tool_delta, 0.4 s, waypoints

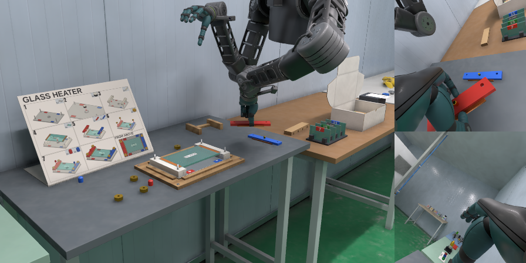R -8 97 1416, -32 70 -64, -30 -71 -63, 96, tips 15 -12 123, 21 106 124, 4 106 125, -13 107 122. L 199 441 1413, 0 100 0, -5 0 -100, 19, tips 17 -22 108, 17 -68 108, 6 -44 63, -10 -43 56. Base. Camera 546, 0 31 95, 100 0 0

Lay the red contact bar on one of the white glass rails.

R500500500500500500500 L410568496500500410485t500486494i502514494m500500500r500500500 B500500500
